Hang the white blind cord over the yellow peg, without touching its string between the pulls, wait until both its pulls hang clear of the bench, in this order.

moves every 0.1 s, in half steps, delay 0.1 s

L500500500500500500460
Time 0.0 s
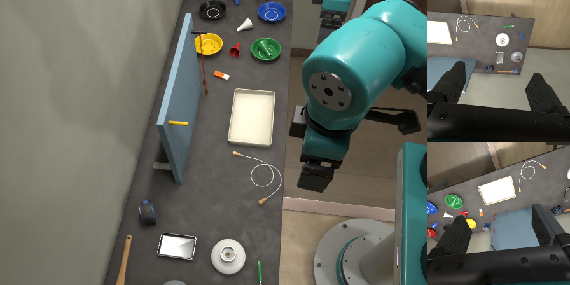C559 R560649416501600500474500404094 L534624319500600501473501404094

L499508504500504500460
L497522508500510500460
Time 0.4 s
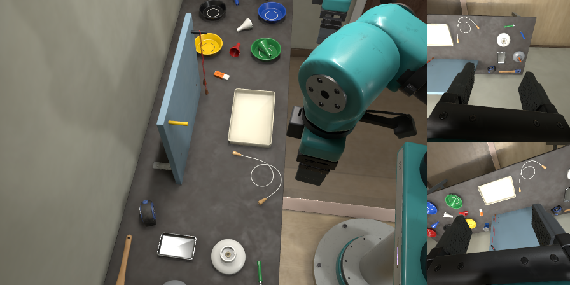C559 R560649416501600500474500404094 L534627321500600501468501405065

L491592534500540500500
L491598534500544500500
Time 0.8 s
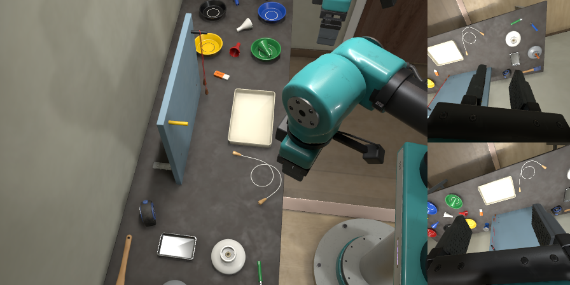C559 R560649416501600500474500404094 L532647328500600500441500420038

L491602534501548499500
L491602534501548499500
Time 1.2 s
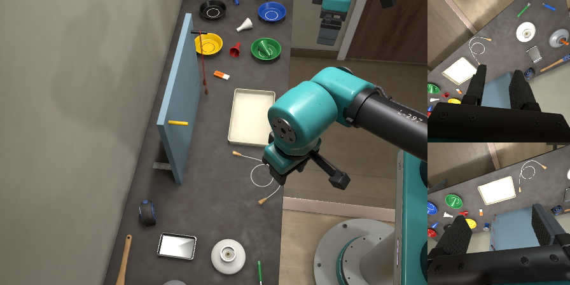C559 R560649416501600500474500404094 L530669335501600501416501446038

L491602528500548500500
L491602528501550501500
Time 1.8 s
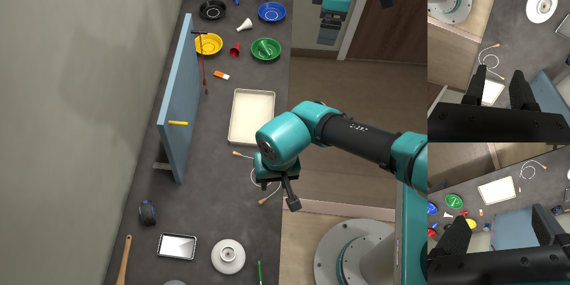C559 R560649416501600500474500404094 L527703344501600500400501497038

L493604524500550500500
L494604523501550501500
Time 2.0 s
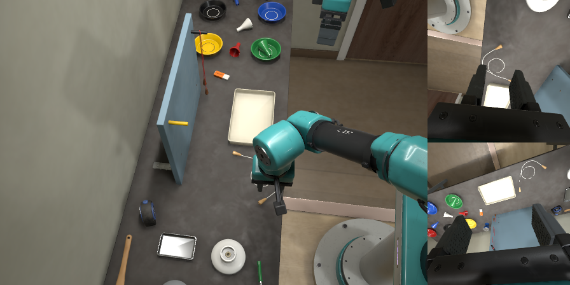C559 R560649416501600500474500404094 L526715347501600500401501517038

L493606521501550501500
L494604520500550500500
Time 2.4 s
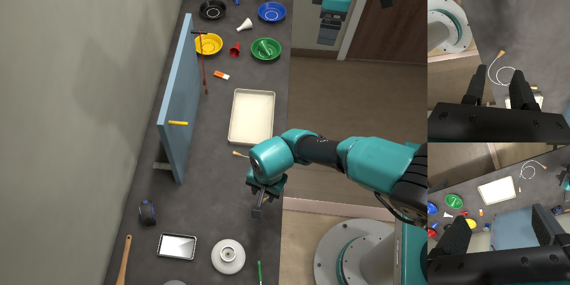C559 R560649416501600500474500404094 L525738352501600499415501553038

L495590515501544501500
L497574511500536500500
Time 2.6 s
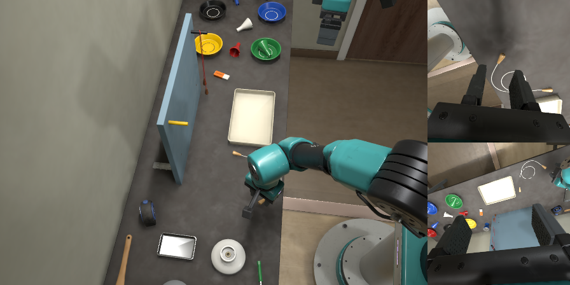C559 R560649416501600500474500404094 L524748354501600500426500567038

L498556507500528500500
L500534506501518501500
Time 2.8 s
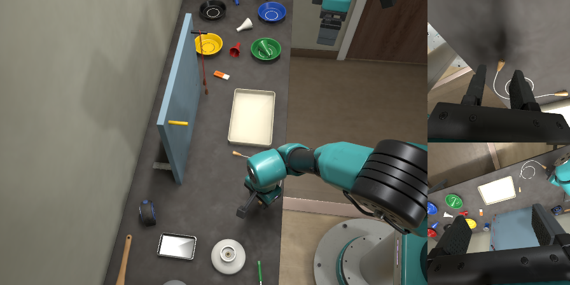C559 R560649416501600500474500404094 L524756355501600500435501576038

L500516503
L499506501500502500500
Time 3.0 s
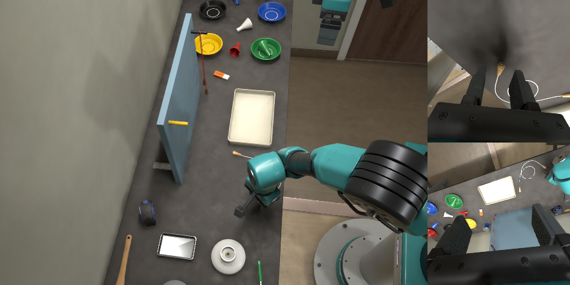C559 R560649416501600500474500404094 L524759355500600500440500580038

hold
hold
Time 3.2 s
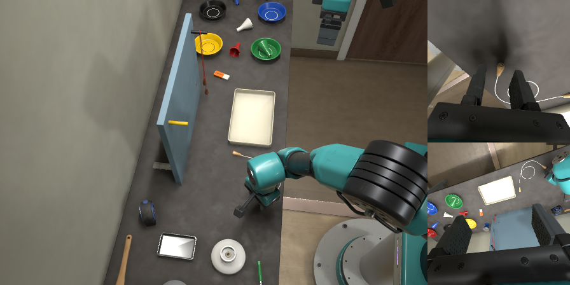C559 R560649416501600500474500404094 L524759355501600500440500580038

L500500500
L499508501
L496518501
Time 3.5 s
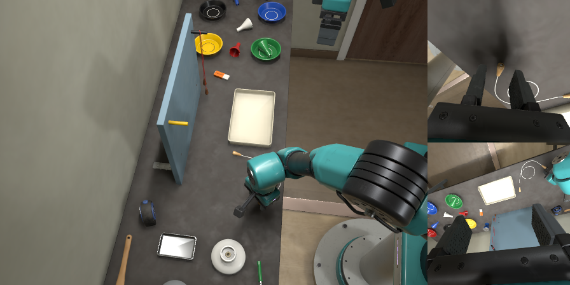C559 R560649416501600500474500404094 L523759355500600500440500580038

L496528501
L496534501501500501500
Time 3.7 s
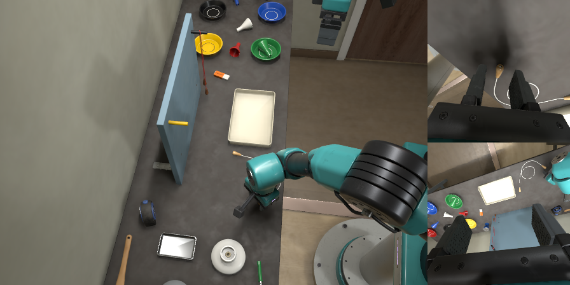C559 R560649416501600500474500404094 L523761356501600500440500580038

L496532501
L499526501
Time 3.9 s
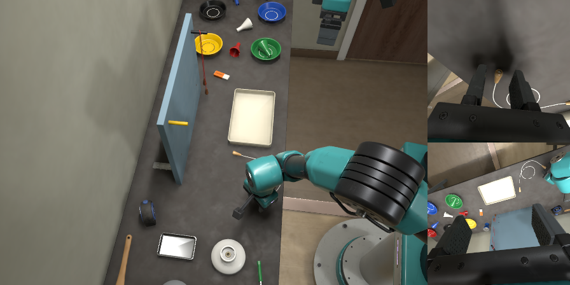C559 R560649416501600500474500404094 L523765356500600500440500580038

L499518501
L500512500
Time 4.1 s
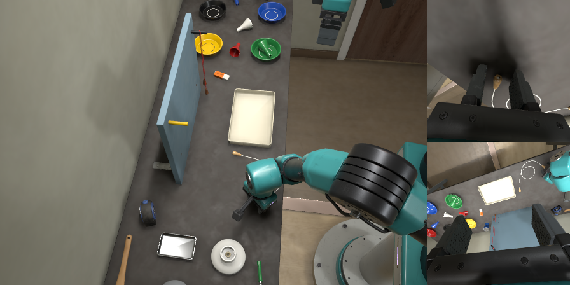C559 R560649416501600500474500404094 L522768356500600500440500580038

hold
hold
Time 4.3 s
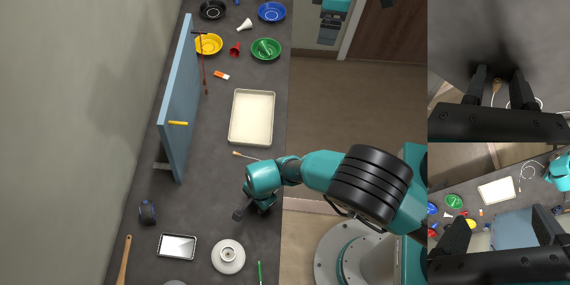C559 R560649416501600500474500404094 L522769356500600500440500580038

hold
L500500500500500500462
hold
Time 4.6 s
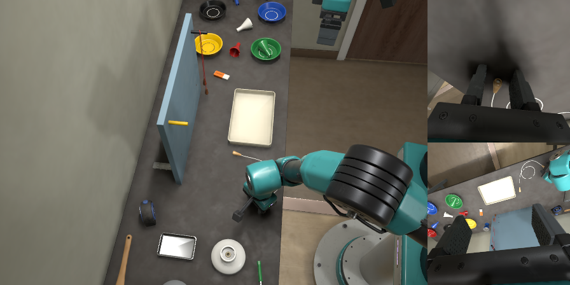C559 R560649416501600500474500404094 L522769356500600500440500580038

hold
hold
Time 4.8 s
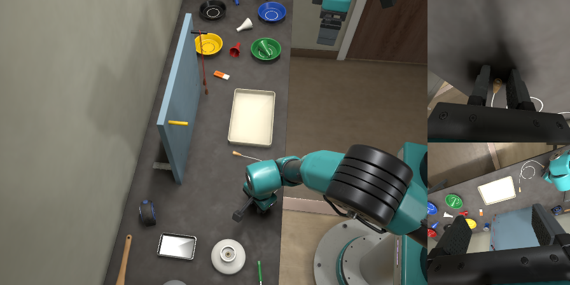C559 R560649416501600500474500404094 L522770356500600500440500580024

hold
hold
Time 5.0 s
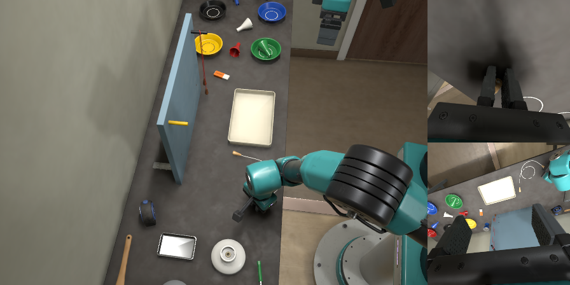C559 R560649416501600500474500404094 L522770356500600500440500580013

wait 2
L500490500
L500474500
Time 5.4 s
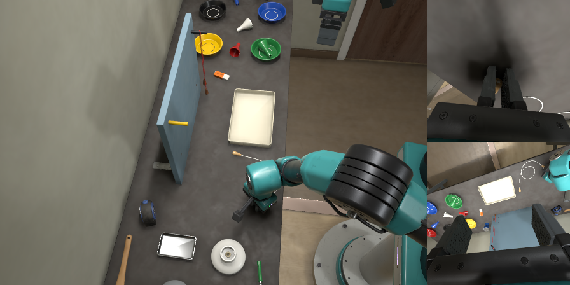C559 R560649416501600500474500404094 L522770356500600500440500580012

L499450501499500501500
L497430506499498501500
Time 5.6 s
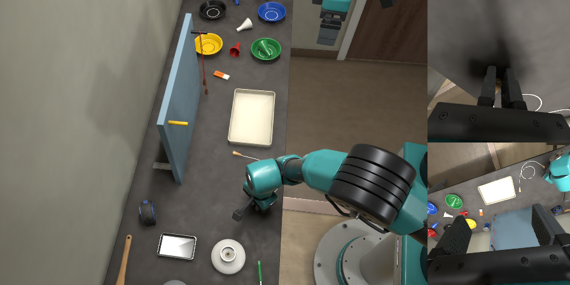C559 R560649416501600500474500404094 L522767356500600501440499580012

L493412513500496503500
L488404517503494506500
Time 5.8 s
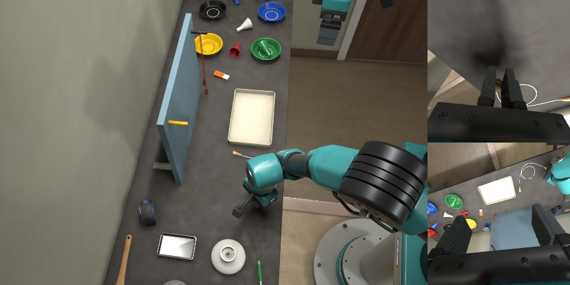C559 R560649416501600500474500404094 L522759356499600500440499580012

L485400525507494510500
L483400528508496514500
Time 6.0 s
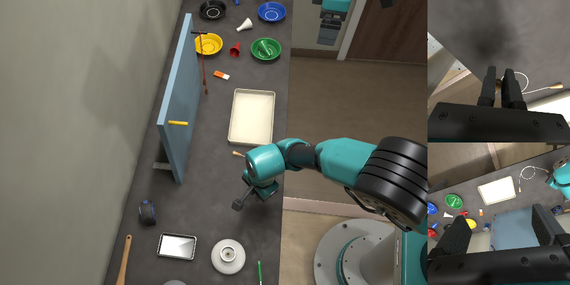C559 R560649416501600500474500404094 L521749358497600501438497578012

L480404534508496514500
L477406536508494514500
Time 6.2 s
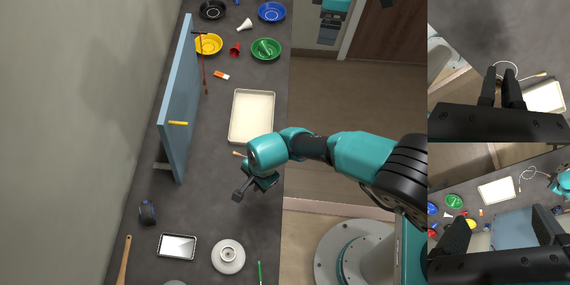C559 R560649416501600500474500404094 L519738361492600504437491577012

L475404541508494514500
L474404542510496516500
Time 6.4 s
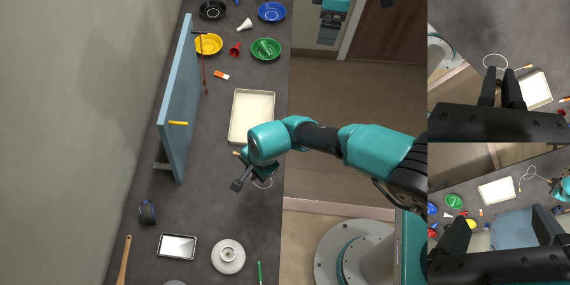C559 R560649416501600500474500404094 L517728365486599507436486575012

L474408545510496516500
L474408545508494514500
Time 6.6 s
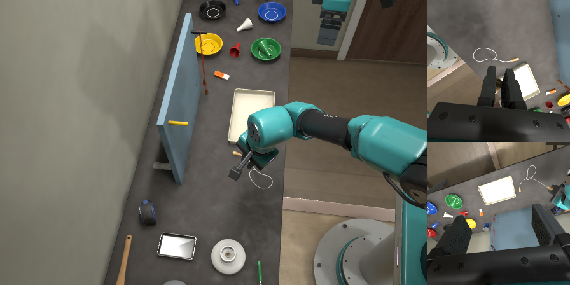C559 R560649416501600500474500404094 L514717370481598510436479574012

L472408543508494514500
L472408543510496516500
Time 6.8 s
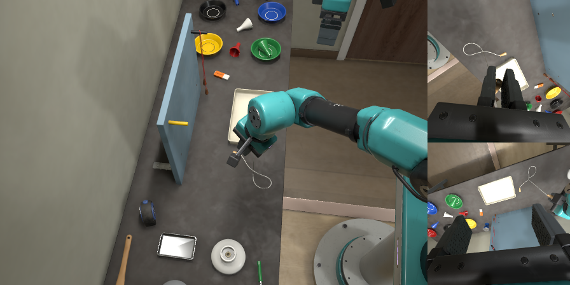C559 R560649416501600500474500404094 L511707375475596513435474572012

L472404543511496514500
L474404545511496514500
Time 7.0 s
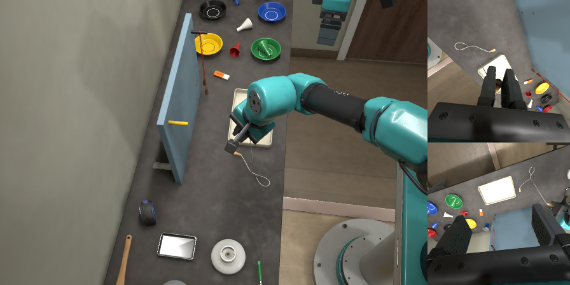C559 R560649416501600500474500404094 L508697379470594516436468569012

L475406541511494514500
L477404539510494516500
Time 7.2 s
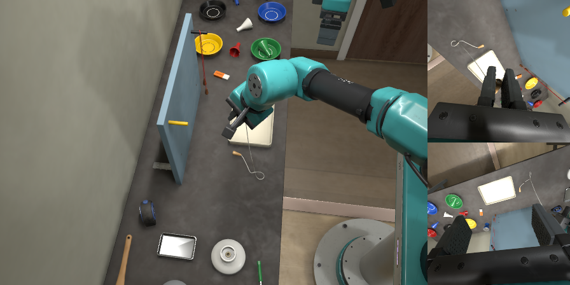C559 R560649416501600500474500404094 L506686384465592519436462567012

L478402535510496516500
L481400532512496516500
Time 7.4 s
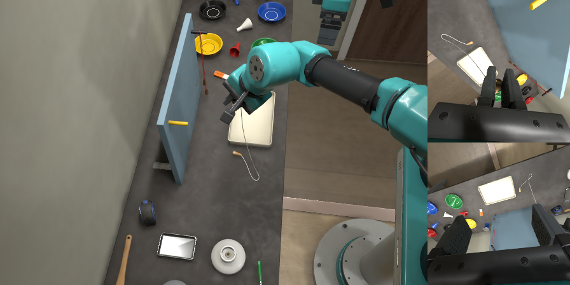C559 R560649416501600500474500404094 L503676388459589522437456564012

L485398525512496516500
L490400518511496514500
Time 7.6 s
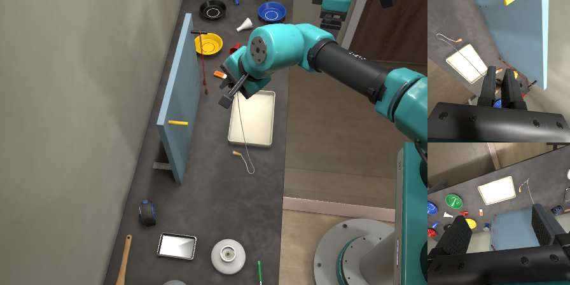C559 R560649416501600500474500404094 L501664392454585525439449561012

L494400511511496514500
L494406506511496514500
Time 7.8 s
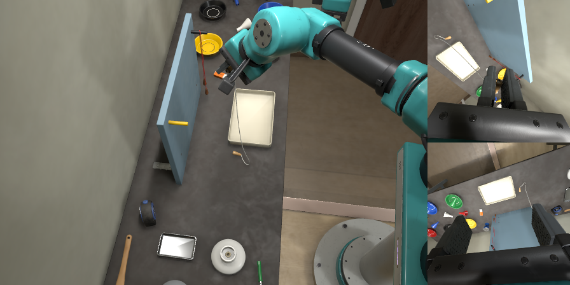C559 R560649416501600500474500404094 L500654394449582528441444558012

L494418500510496513500
L489432497508496511500
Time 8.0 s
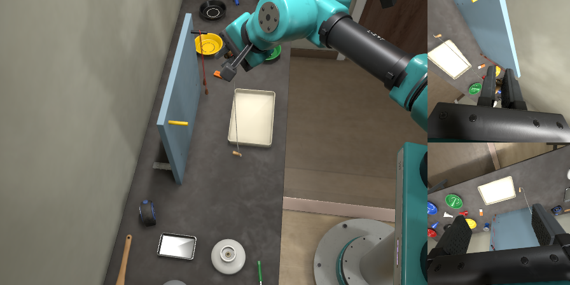C559 R560649416501600500474500404094 L500643394444577530443438554012

L479442493508498509500
L468458490506498506500
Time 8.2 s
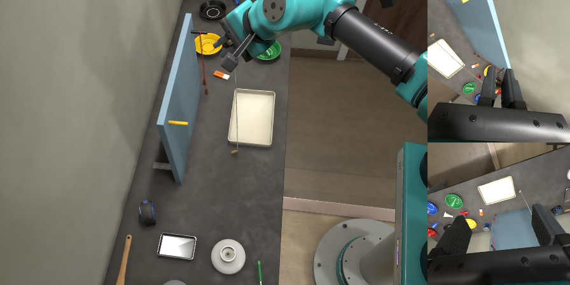C559 R560649416501600500474500404094 L499635394441574532445434552012

L458472485504498504500
L456484484
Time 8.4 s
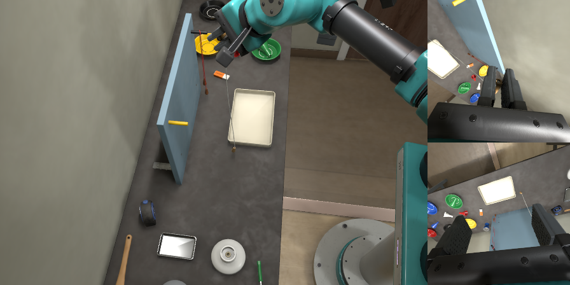C559 R560649416501600500474500404094 L495630393439572533446432550012

L454492484500498503500
L454498484500494503500
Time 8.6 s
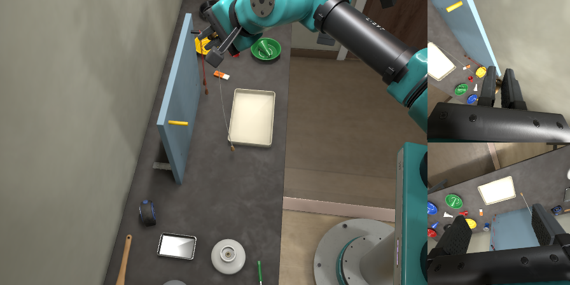C559 R560649416501600500474500404094 L490628391438571533447431549012

L454500481501488501500
L456500481500484500500
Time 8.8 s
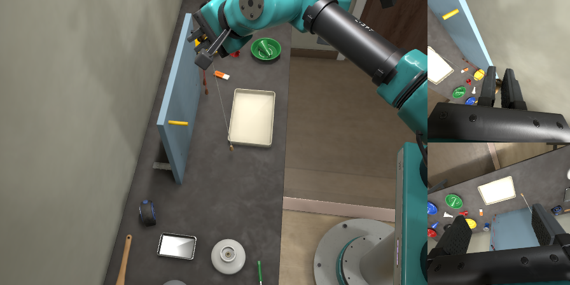C559 R560649416501600500474500404094 L485628389437571532446430548012

L455500479500480500500
L458500482500478500500
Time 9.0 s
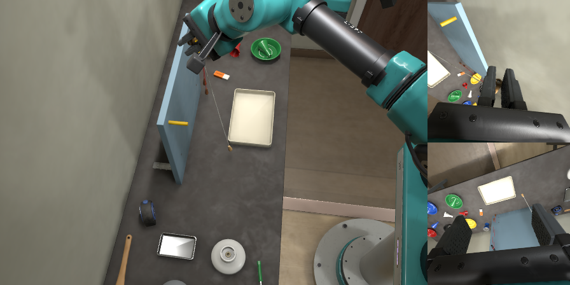C559 R560649416501600500474500404094 L480628387435571529443430544012

L459500481500478500500
L459502481499478501500
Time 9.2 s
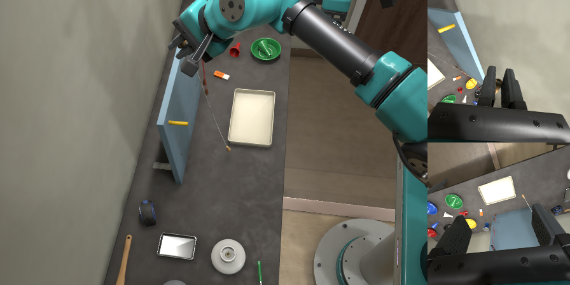C559 R560649416501600500474500404094 L476628385433571523440431539012

L464500482499480501500
L472500488500482500500
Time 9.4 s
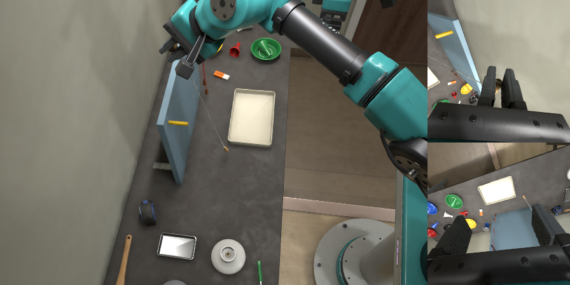C559 R560649416501600500474500404094 L471628383432571517437431535012

L480500491501486501500
L487500496501492501500
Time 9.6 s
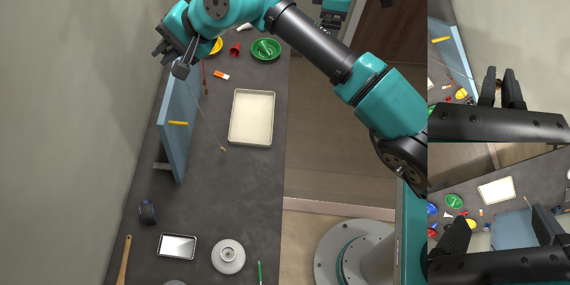C559 R560649416501600500474500404094 L468628381431571513435431530012

L496498496500496500500
hold
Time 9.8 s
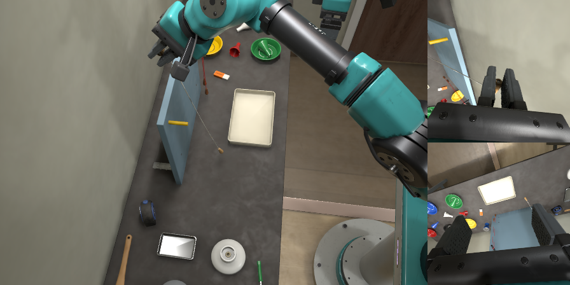C559 R560649416501600500474500404094 L467628381430570511434430528012

hold
hold
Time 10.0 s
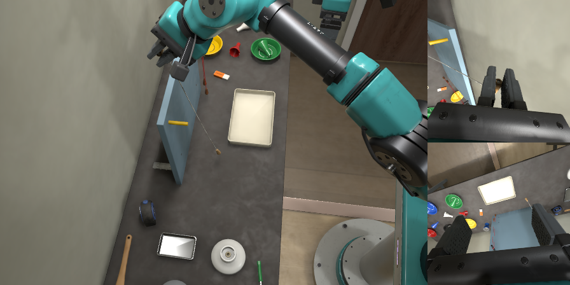C559 R560649416501600500474500404094 L467628381430571510434430527012

hold
hold
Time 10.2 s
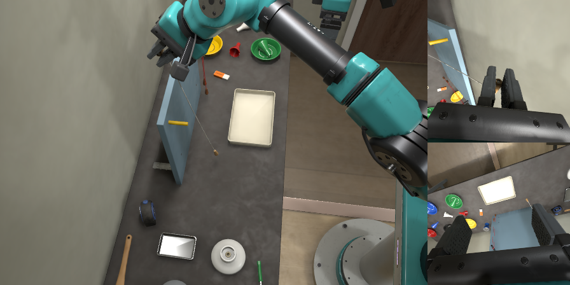C559 R560649416501600500474500404094 L467628381430571510434430527012

hold
hold
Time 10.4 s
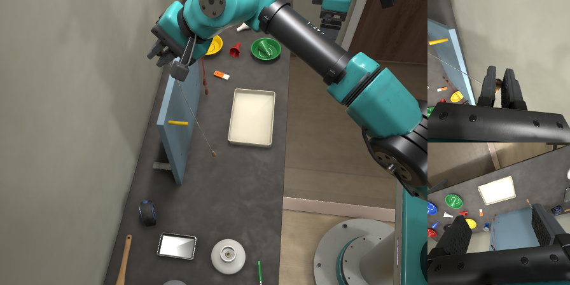C559 R560649416501600500474500404094 L467628381430571510434430527012

hold
hold
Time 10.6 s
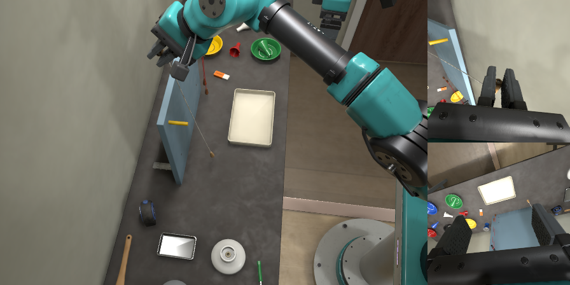C559 R560649416501600500474500404094 L467628381430571510434430527012

hold
hold
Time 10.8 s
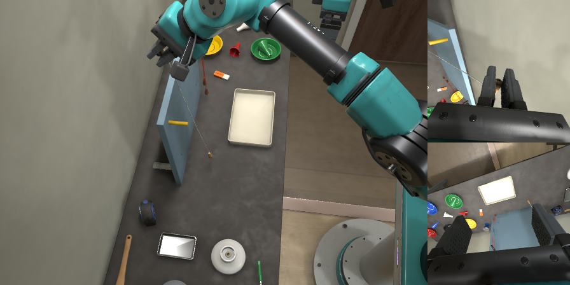C559 R560649416501600500474500404094 L467628381430571510434430527012

hold
hold
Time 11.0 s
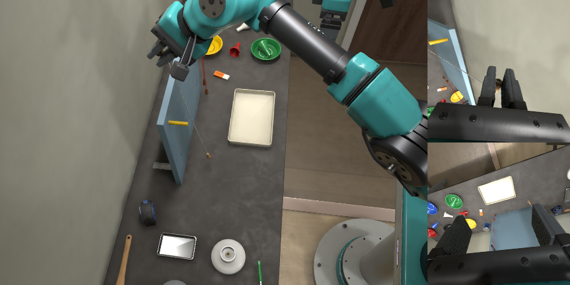C559 R560649416501600500474500404094 L467628381430571510434430527012

hold
hold
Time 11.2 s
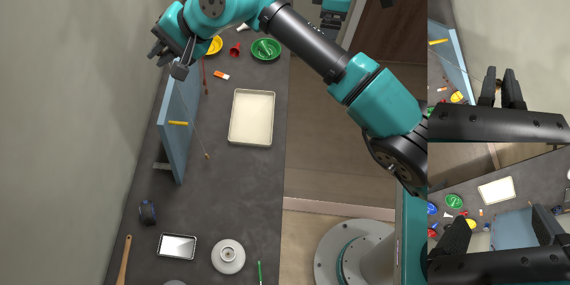C559 R560649416501600500474500404094 L467628381430571510434430527012

hold
hold
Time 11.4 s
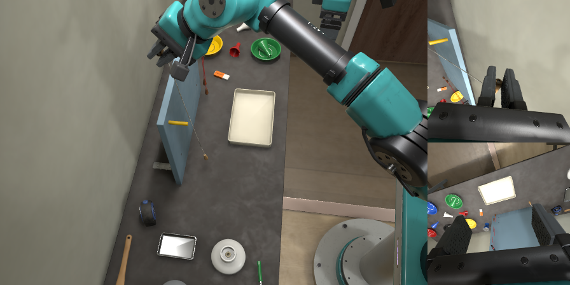C559 R560649416501600500474500404094 L467628381430571510434430527012

hold
hold
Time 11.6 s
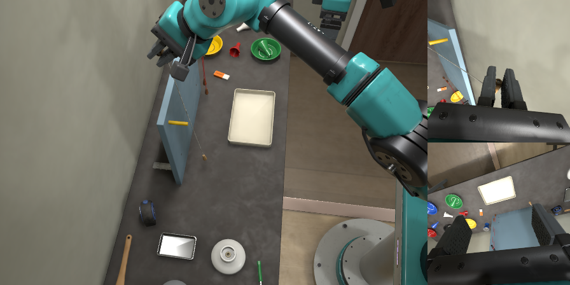C559 R560649416501600500474500404094 L467628381430571510434430527012

hold
hold
